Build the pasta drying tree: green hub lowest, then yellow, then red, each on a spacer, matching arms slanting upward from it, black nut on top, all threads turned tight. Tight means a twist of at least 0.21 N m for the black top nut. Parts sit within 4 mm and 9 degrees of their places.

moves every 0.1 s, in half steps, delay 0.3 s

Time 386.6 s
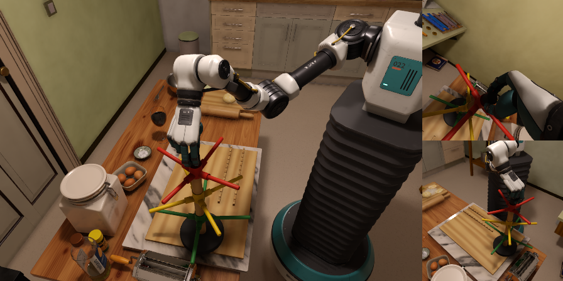C543 R487634374502600499482499402024t516526624i524564626m506565625r490543555l478541551e545629432

hold
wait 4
R503500500500514500500
R501500502500532500500
R501502502500558500500
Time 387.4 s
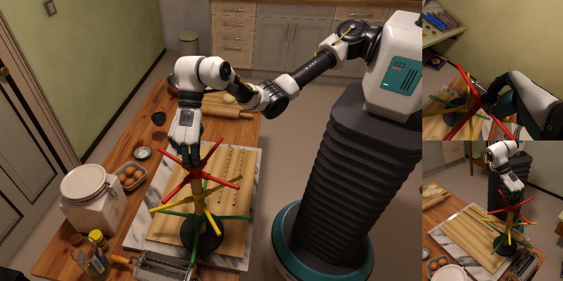C543 R488634374501600499481499402024t516526624i524564626m506565625r490543555l478541551e545630432

R501502502500580500500
R501502502501590502500
R501500502501592502500
R503500503502594499500
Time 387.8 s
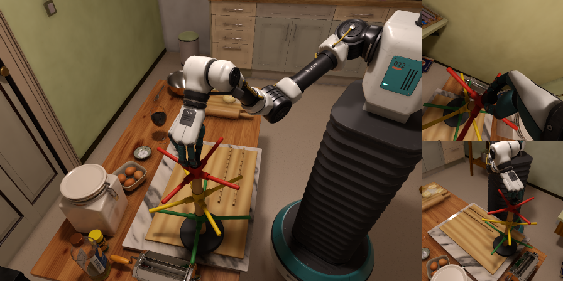C543 R487634374501600498454499411024t516526624i524564626m506565625r490543555l478541551e548634431

R503500503502594499500
R503500503501594502500
R505500503501594502500
R505500503503592500500
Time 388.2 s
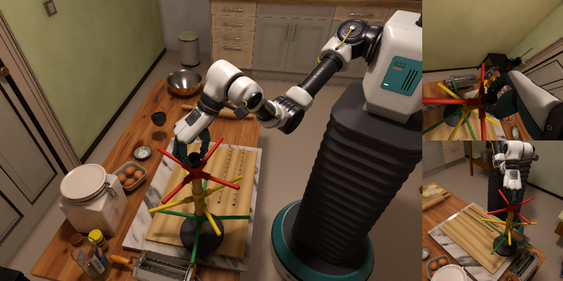C543 R487634374501600498410500457024t516526624i524564626m506565625r490543555l478541551e557638422

R504500502503592500500
R504500502501592502500
R505500503501588502500
R505500503501556502500
